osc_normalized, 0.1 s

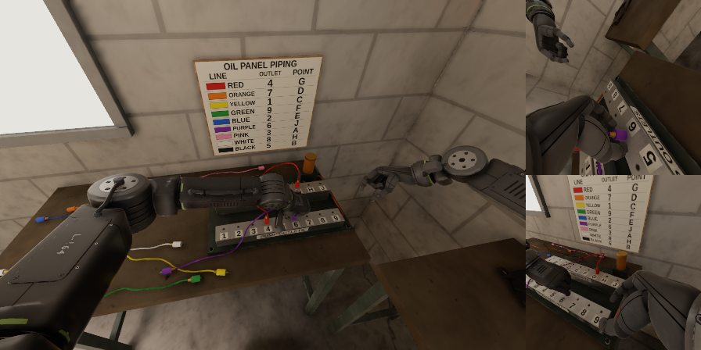R 503 -299 173, -24 56 -79, 95 29 -9, 17, tips 13 19 104, 13 60 105, 5 36 62, -8 34 56, -18 33 50. L 500 -101 67, 27 9 -96, -24 97 2, 17, tips 13 -19 104, 12 -61 106, 5 -36 64, -8 -33 57, -18 -33 50. Base. Head 0 42. Camera 137 -2 572, 74 0 -67, 0 -100 0

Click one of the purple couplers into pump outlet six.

[-0.069, 0.146, -0.024, -0.017, 0.034, 0.035, 0.58, 0.000, 0.000, 0.000, 0.000, 0.000, 0.000, 0.000, 0.000, 0.000, 0.000, 0.000, 0.000, 0.000, 0.000, 0.000, -0.013, 0.024, 0.122, 0.000, 0.029, 0.027, 0.57, 0.000, 0.000, 0.000, 0.000, 0.000, 0.000, 0.000, 0.000, 0.000, 0.000, -0.005, -0.006, 0.000, 0.000, 0.000, 0.000, 0.000, 0.000, 0.000, 0.000]
